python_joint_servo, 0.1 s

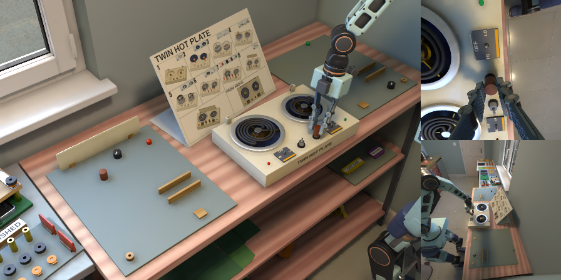R joints -19 27 22 124 -4 25 -55, 335 292 105, -2 17 -98, -99 -12 0, 22. Torso joints 439. Base. Camera -356 1274 1085, 58 -47 -67, -64 -77 -1
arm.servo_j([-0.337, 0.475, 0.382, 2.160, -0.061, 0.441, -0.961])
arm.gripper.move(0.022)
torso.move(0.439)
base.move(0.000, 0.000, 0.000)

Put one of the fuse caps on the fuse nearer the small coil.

arm.servo_j([-0.472, 0.441, 0.257, 2.198, -0.010, 0.377, -0.667])
arm.gripper.move(0.000)
